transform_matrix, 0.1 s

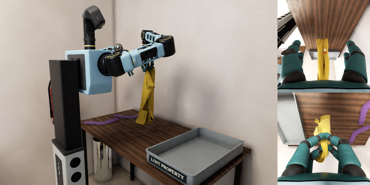R 428 -64 480, -1 0 -100, 0 100 0, 0, tips 19 -2 131, 19 7 133, -19 15 131, -19 -3 131. L 453 229 422, 0 -34 -94, 100 0 0, 112, tips 19 66 131, 19 -66 131, -19 -66 131, -19 66 131. Base. Camera -434 -1013 562, 63 75 -18, 77 -64 0
right matrix: -1.000 0.004 -0.008 0.428 0.004 1.000 0.000 -0.064 0.008 0.000 -1.000 0.480; gripper: 0.000; thumb: 0.019 -0.002 0.131; index: 0.019 0.007 0.133; middle: -0.019 0.015 0.131; ring: -0.019 -0.003 0.131
left matrix: -0.003 1.000 -0.003 0.453 0.940 0.002 -0.342 0.229 -0.342 -0.003 -0.940 0.422; gripper: 0.112; thumb: 0.019 0.066 0.131; index: 0.019 -0.066 0.131; middle: -0.019 -0.066 0.131; ring: -0.019 0.066 0.131
base: 0.000 0.000 0.000

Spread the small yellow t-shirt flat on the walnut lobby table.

right matrix: -1.000 -0.022 -0.001 0.430 -0.022 1.000 -0.003 -0.063 0.001 -0.003 -1.000 0.480; thumb: 0.019 0.027 0.109; index: 0.019 -0.037 0.095; middle: -0.019 -0.028 0.099; ring: -0.019 0.037 0.095
